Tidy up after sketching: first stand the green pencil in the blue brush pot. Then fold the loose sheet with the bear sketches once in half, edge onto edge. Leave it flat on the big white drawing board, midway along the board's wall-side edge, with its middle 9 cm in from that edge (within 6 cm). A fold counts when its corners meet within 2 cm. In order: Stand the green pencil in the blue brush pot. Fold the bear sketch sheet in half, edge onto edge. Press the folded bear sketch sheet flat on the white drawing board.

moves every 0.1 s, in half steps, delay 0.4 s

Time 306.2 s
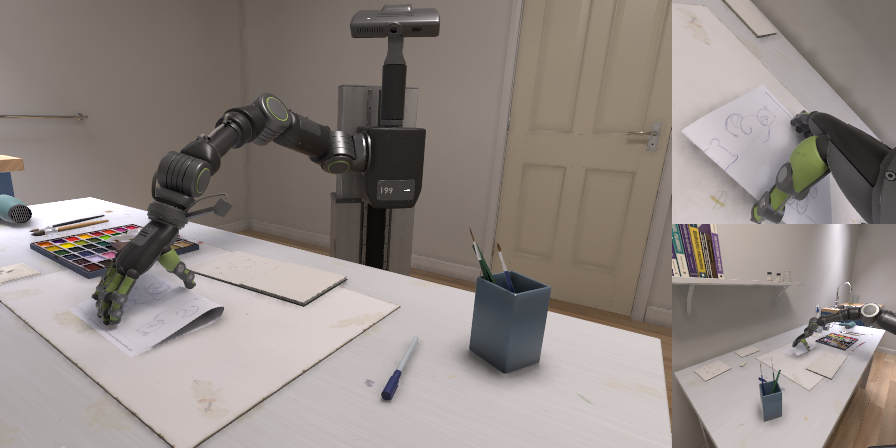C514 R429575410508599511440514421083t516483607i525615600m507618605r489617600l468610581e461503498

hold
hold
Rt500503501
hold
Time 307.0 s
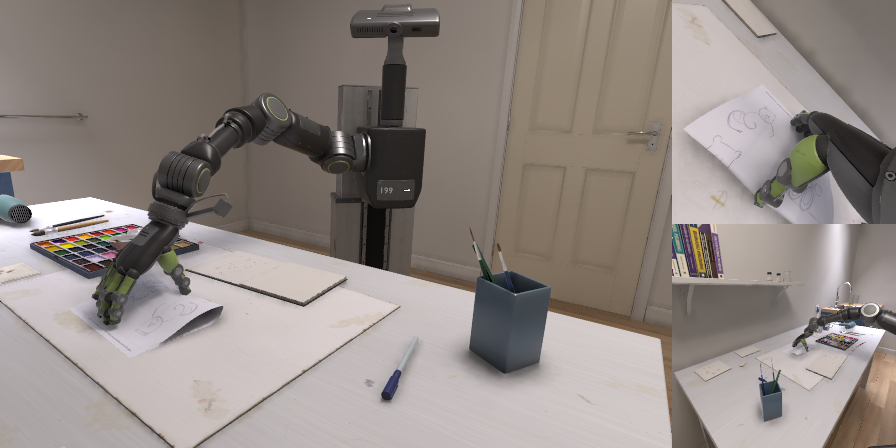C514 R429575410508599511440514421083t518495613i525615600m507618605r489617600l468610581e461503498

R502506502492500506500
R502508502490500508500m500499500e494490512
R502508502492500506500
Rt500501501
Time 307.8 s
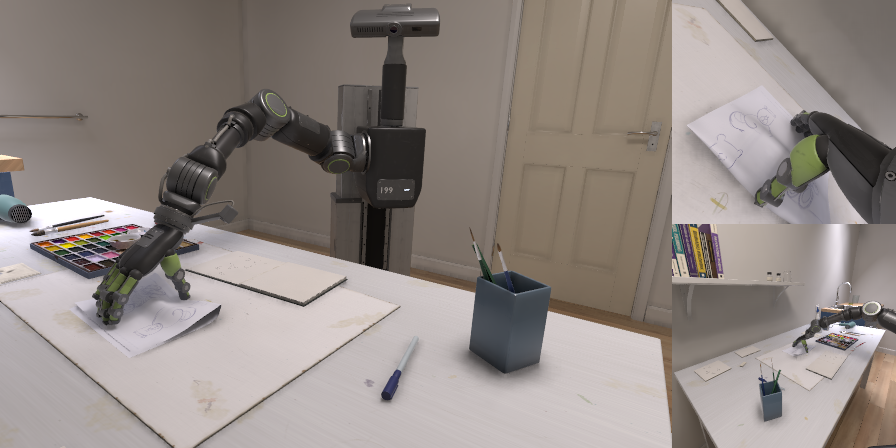C514 R429576410503600505439506421083t517496613i525615600m507617605r489617600l468610581e460501500

hold
hold
R502502502500500500500t500499500
hold
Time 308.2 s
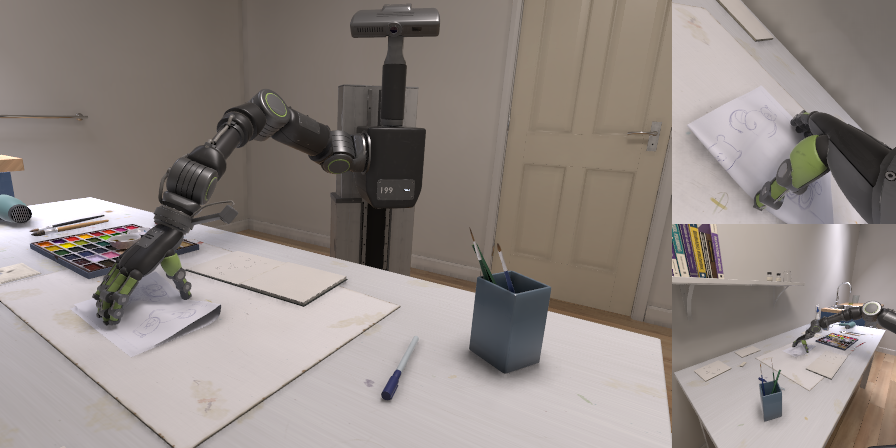C514 R429576410503600504439505421083t517492612i525615600m507617605r489617600l468610581e460501500

hold
Rt500503500
R500496502t501504501
R500486502
R500472500t501504501
R502458500t500504501
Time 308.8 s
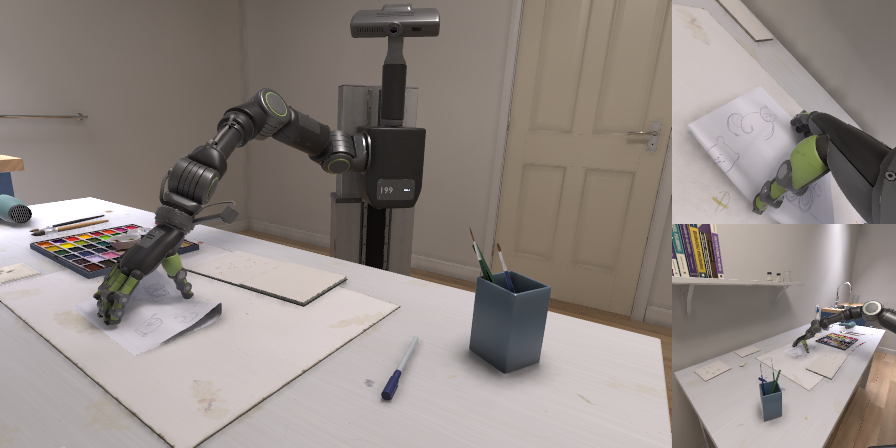C514 R429576410503600504439505421083t517490611i525615600m507617605r489617600l468610581e460501500

R502460502t500504501
R502478502
hold
hold
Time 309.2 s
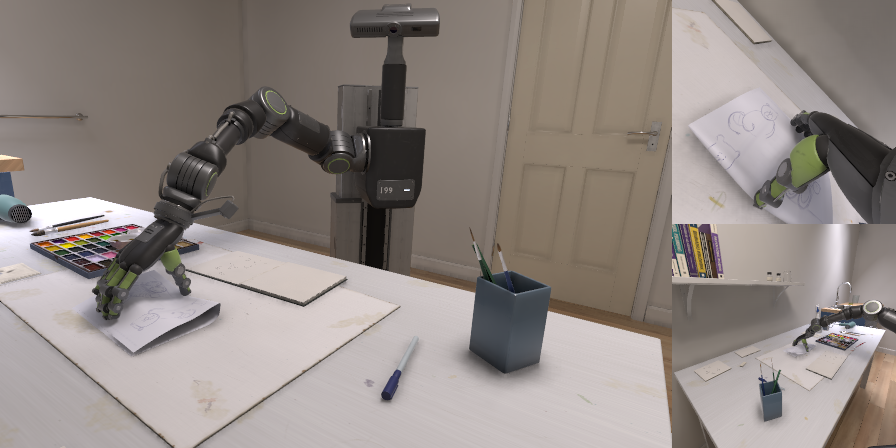C514 R429572410503600504439505421083t518495612i525615600m507617605r489617600l468610581e460499501

hold
hold
hold
hold
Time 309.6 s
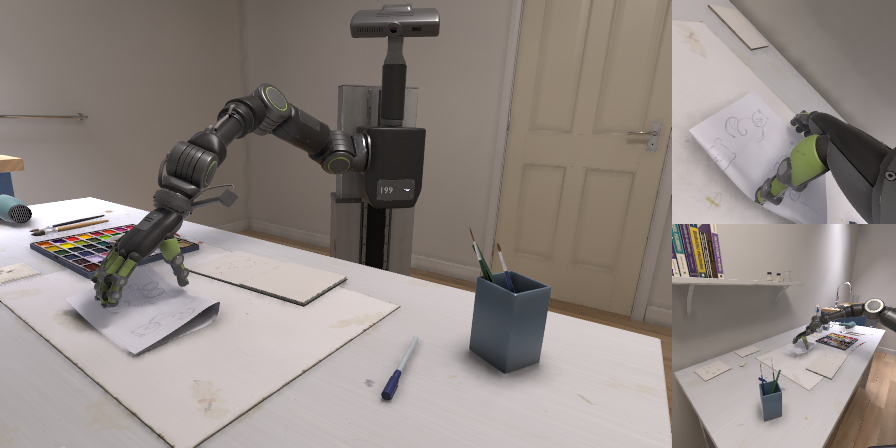C514 R429569410503600504439505421083t518497613i525615600m507617605r489617600l468610581e460498502

hold
R504496504t500498500r500500501l500499501
R522492512504500498500t499492495i500494504m500494504r500494505l502494505
R540484521508500496500t499497499i500489508m500489508r500488508l503489509
R549480525512502496500t499505501m500489508r500487508l503489508
R551480527512502496500t499502501i500488507m500488507r500487507l502490507
R551482527512502494500i500487505m500487503r500488504l502491505
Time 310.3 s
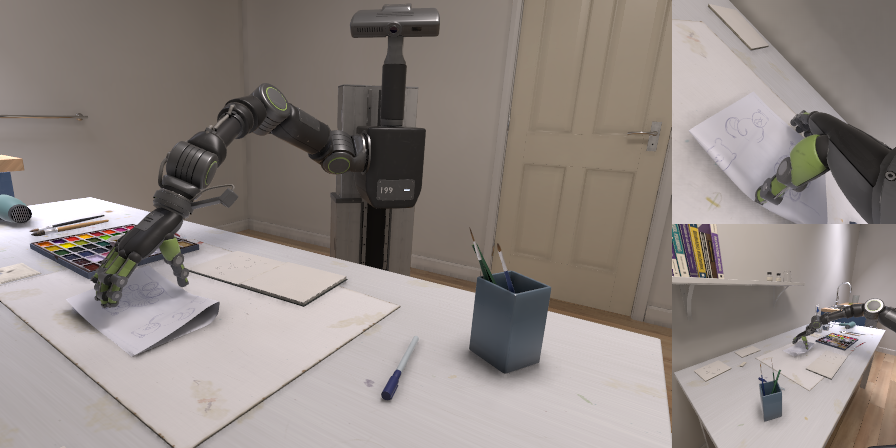C514 R429569410503600505439506421083t518497613i525615600m507617605r489617600l468610581e461497502

R549482527512500494500i500487504m500486501r500488503l501493504
R549482527512500494500t500499500i500490503m500488500r500491501l501494503
R549482525512500496500t500506501m500495500r500494500
R540484521510502496500t500512501i500498501m500495500r500495500l500499501e504488508
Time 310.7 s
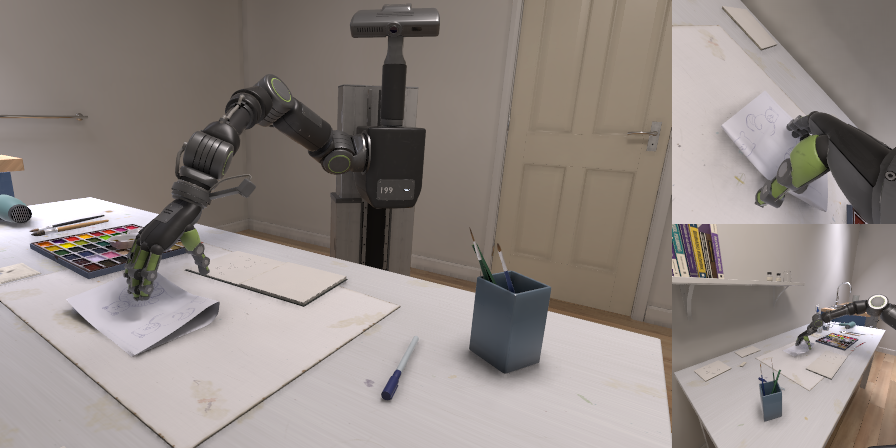C514 R439566415506599512439513422083t516497613i525603609m507604614r489603609l471598591e463491505

R530488515t500512501i500497501l500498501
R514496508504500498500t500511500i500496501r500498500l500497501
R506498504t500502500i500497500
Rt500512500i500493501m500495500
